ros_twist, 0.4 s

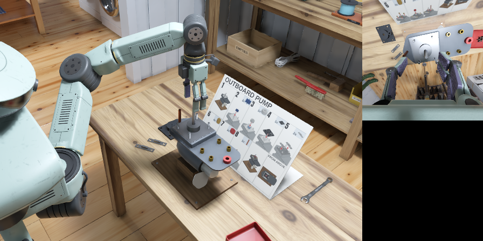R 720 73 336, 0 -1 -100, -20 -98 1, 72. Base. Camera 112 -639 1008, 48 61 -63, 79 -61 0

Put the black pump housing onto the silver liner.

twist: {linear: {x: 0.050, y: 0.128, z: -0.005}, angular: {x: 0.00, y: -0.01, z: -0.57}}
gripper: {position: 0.072}
cmd_vel: {linear: {x: 0.000, y: 0.000}, angular: {z: 0.000}}
